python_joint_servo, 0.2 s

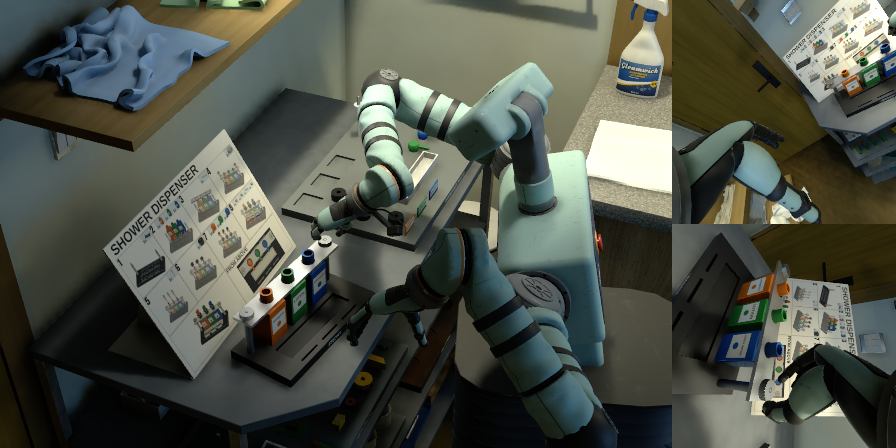R joints 112 47 -75 127 106 -129 112, 467 -64 139, 22 -46 -86, 91 42 0, 17, tips 13 17 104, 13 58 105, 5 37 62. L joints 130 131 -62 128 156 -120 72, 302 384 315, 0 0 -100, -100 0 0, 81, tips 13 10 103, 18 -89 104, 3 -90 105. Torso joints 159. Base. Camera 203 1411 1329, 13 -78 -61, -99 -15 -2
right.servo_j([1.946, 0.812, -1.308, 2.216, 1.854, -2.248, 1.958])
right.gripper.move(0.017)
right.move_thumb(0.013, 0.017, 0.104)
right.move_index(0.013, 0.058, 0.105)
right.move_middle(0.005, 0.037, 0.062)
left.servo_j([2.268, 2.295, -1.080, 2.234, 2.721, -2.094, 1.261])
left.gripper.move(0.081)
left.move_thumb(0.013, 0.010, 0.103)
left.move_index(0.018, -0.089, 0.104)
left.move_middle(0.003, -0.090, 0.105)
torso.move(0.159)
base.move(0.000, 0.000, 0.000)

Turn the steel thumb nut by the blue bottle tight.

right.servo_j([1.953, 0.777, -1.342, 2.254, 1.814, -2.316, 1.912])
right.gripper.move(0.012)
right.move_thumb(0.013, 0.020, 0.104)
right.move_index(0.013, 0.057, 0.104)
left.servo_j([2.269, 2.295, -1.082, 2.235, 2.720, -2.093, 1.260])
